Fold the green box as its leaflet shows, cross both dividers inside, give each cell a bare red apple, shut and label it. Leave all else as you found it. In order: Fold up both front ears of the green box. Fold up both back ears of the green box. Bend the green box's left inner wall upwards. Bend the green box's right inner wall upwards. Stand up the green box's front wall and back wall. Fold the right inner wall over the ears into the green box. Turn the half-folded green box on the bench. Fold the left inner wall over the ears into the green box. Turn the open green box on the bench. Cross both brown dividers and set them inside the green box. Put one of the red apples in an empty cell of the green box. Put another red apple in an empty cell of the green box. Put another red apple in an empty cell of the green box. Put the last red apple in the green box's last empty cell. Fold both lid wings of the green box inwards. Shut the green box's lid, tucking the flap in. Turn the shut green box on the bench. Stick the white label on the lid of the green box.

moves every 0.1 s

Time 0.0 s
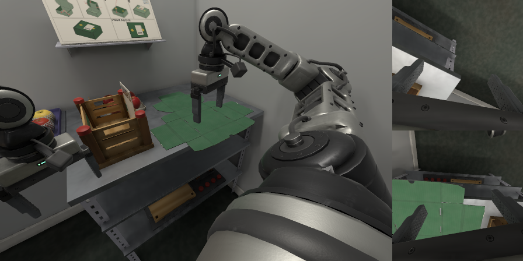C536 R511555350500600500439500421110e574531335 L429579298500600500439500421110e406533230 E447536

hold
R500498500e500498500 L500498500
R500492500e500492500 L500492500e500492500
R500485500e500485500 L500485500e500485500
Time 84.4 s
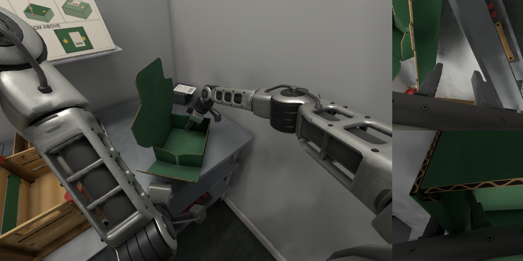C544 R491620381456588518482510402036e553549315 L475605290482580557484555418050e444513294 E489545

R500505501
hold
hold
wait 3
L499501501
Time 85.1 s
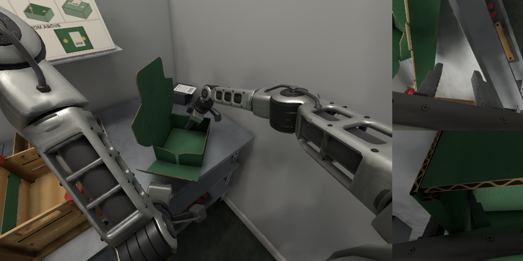C544 R491620382456588518482510402036e553549315 L475605290482580557484554418050e444513293 E489545

hold
L500500501
L500500501
hold
R500505499 L499504508504499502514
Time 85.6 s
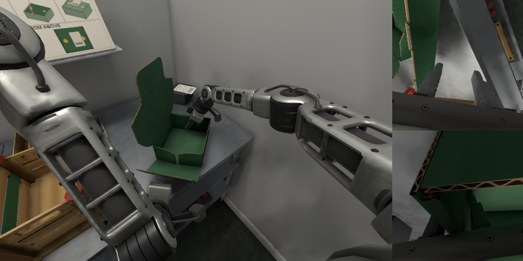C544 R491620382456588518482510402036e553549315 L475605290482580557484554418050e444513293 E489545

R499506496 L499511520511497504500e511522505
R499506496 L500515532515495506511e510534506
R500506498500500500500 L502514540515493506500e506536504
R500506499 L505510546512493505500e504524502
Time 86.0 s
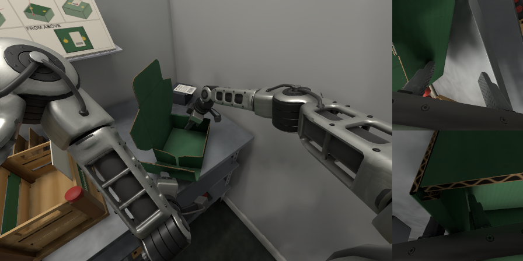C544 R491620381456588518481511402036e554548316 L475610302472567569485568428075e448525295 E489545

L508505550508496503500e500510501
L508498543504499501500e495502500
L506493528500500500500e492495500
L504489518496500500490
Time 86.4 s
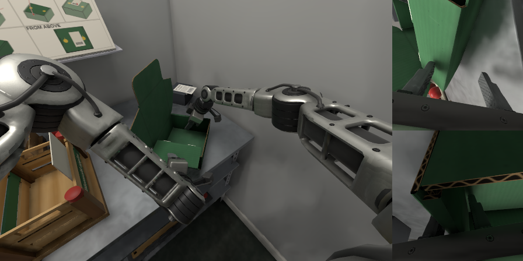C544 R491620381456588518482510402036e554548316 L478610318467560573486573433075e447527295 E489545

L504486518494500500500
L503488520491500501487
L504491521487500503500
L504496520484500504492
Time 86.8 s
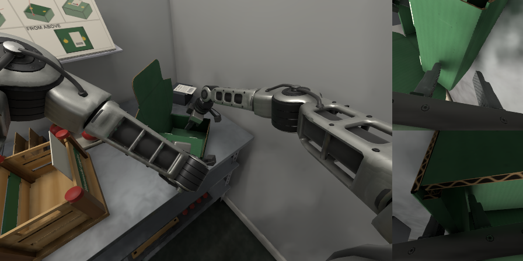C544 R491620381456588518482510402036e554548315 L480604326465568565484564425055e444521295 E489545

L504500519483500503500
L503502514482500503496
L501504507482500503500
L501509503481501503500
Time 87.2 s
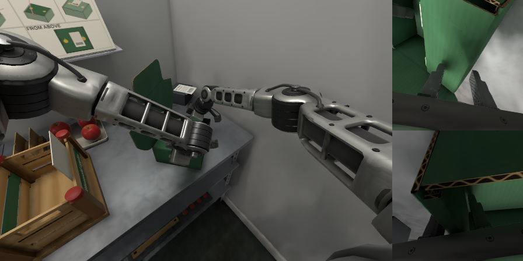C544 R491620381456588518482510402036e554548315 L481605332461580545482541411043e443520295 E489545

L501514501481501504500
L500519500481500504500
L500521498481500504500
L498522494481501504500
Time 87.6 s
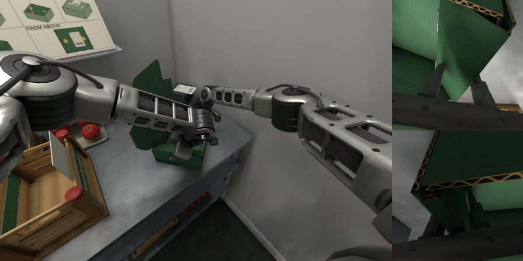C544 R491620381456588518482510402036e554548315 L481611332457587522480515403044e447527295 E489545

L497523487480501504500
L497523488485500504500
L499524493492500502500e506525498
L499523496497500501496e502525498
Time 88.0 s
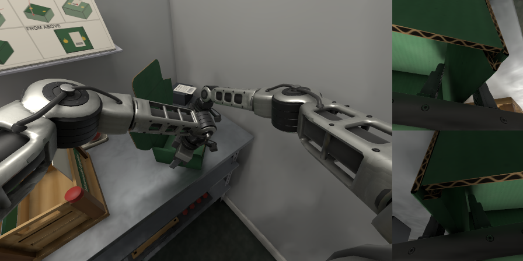C544 R491620381456588518482510402036e554548315 L480619329453588505480494402044e451537295 E489545

L499519497
L497519497
L496517497500501504496
hold
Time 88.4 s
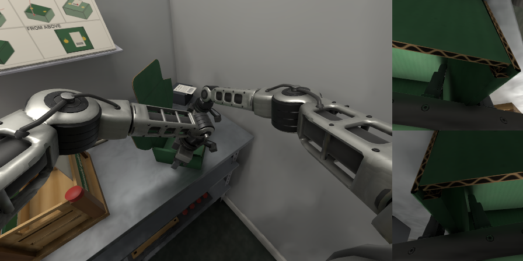C544 R491620381456588518482510402036e554548316 L481621329457590504480495402037e449539295 E489545

hold
L495510497499500506491
L496504497
L495501495499500506476
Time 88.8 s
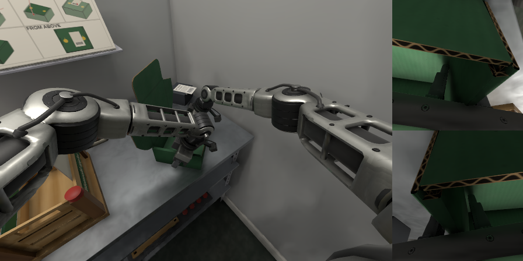C544 R491620381456588518482510402036e554548316 L481621329457590504479494402029e449539295 E489545

L496501496
hold
hold
hold
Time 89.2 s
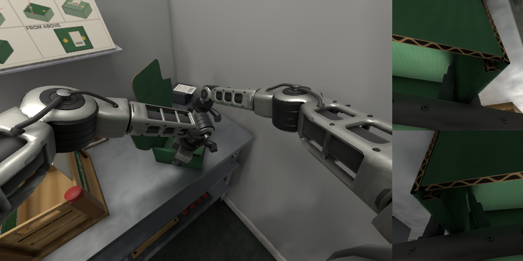C544 R491620380456588518482511402036e554548316 L481620329457590505479496402011e449538295 E489545

hold
L496504498498499505525
hold
hold
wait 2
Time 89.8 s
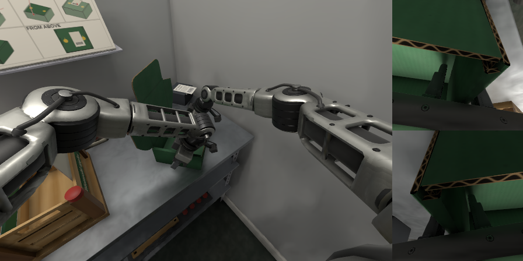C544 R491620381456588518482511402036e554548316 L481620329455589504479494402036e449538295 E489545

hold
L497503497496500503500
L496502492490500504500
L495501490487500505500
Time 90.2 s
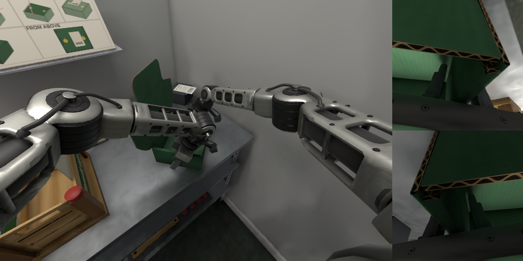C544 R491620380456588518482510402036e554548316 L480620327453588498480487403036e451539295 E489545

L496501491489500504500
L497504493494501503500
L497507495
L497512496
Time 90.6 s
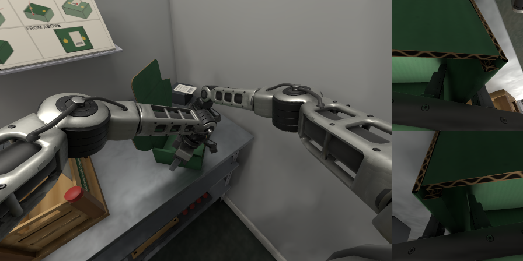C544 R490620380457588518481511402036e554548316 L480619326451587490479478405038e453541295 E489545

L497517496
L497518495
hold
L496512498502500503500
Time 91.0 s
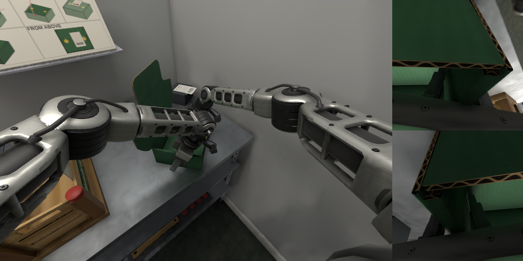C544 R491620381456588518481511402036e554548316 L480621326453588491479479405037e453542295 E489545

L497506502509500502500
L497502504511500502500
hold
hold
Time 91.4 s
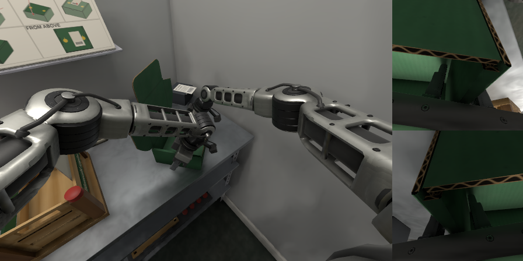C544 R490620380457588518481510402036e554548316 L480620327454589500480489403036e450539295 E489545

hold
R500502497495501502492 L497497502503501502500
R499500494490502503471 L497488504505501501500
R498499495492501503500 L498476506506500500500
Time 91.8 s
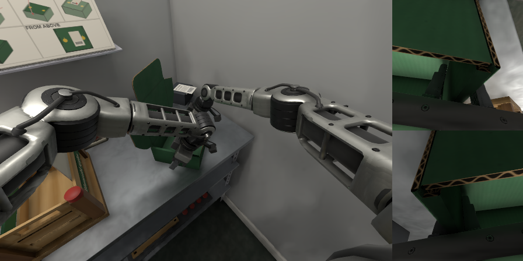C544 R491620379456589512480503402010e553548315 L480618327453588503479492402036e449537295 E489545

L501466505505500500500
R499500499500500501500 L501459503505500500500
R500500499500501501496 L501455502505499499500
R503500497500505500500 L499451501507494498500
